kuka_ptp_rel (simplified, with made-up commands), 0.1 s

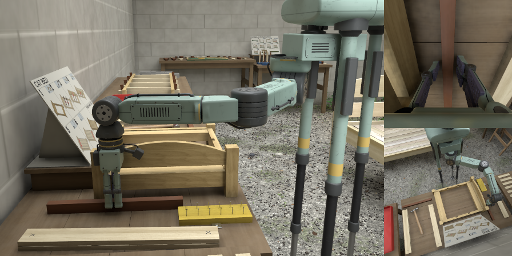R joints -61 90 92 72 -90 -89 -11, 788 269 38, 0 1 -100, 0 100 1, 38. Torso joints 595. Base. Camera 639 1213 489, -7 -96 -26, -100 7 -1

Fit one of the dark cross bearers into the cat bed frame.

PTP_REL {A1 0.09, A2 -0.07, A3 0.27, A4 -0.14, A5 -0.02, A6 0.28, A7 0.05}
SET_torso({t1 -3.2})
